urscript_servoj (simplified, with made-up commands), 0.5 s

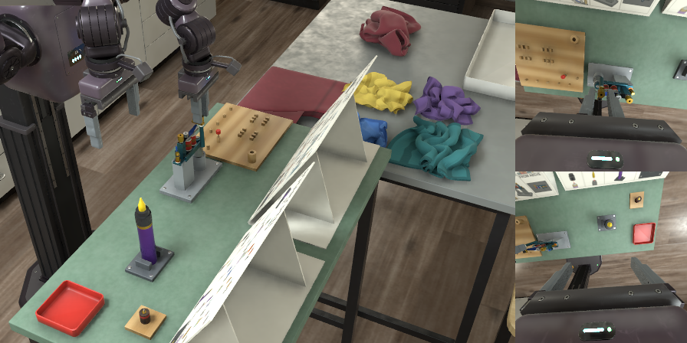R joints 163 36 -145 101 -84 51 129, 442 -289 328, 0 0 -100, 0 -100 0, 110. L joints 147 -3 -138 101 -31 48 -162, 456 -6 183, -1 1 -100, 5 -100 -1, 22. Torso joints 753. Base. Camera 1134 -1083 1047, -34 69 -63, 90 44 0
right: servoj([2.8521, 0.6269, -2.5389, 1.7576, -1.4700, 0.8903, 2.2450])
right: rq_move(0)
left: servoj([2.5586, -0.0485, -2.4030, 1.7558, -0.5376, 0.8376, -2.8360])
left: rq_move(204)
set_torso([0.753])
set_base([0.000, 0.000, 0.0000])

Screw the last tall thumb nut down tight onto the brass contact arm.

left: servoj([2.4607, 0.0250, -2.2732, 1.7298, -0.7768, 0.7848, -2.1398])
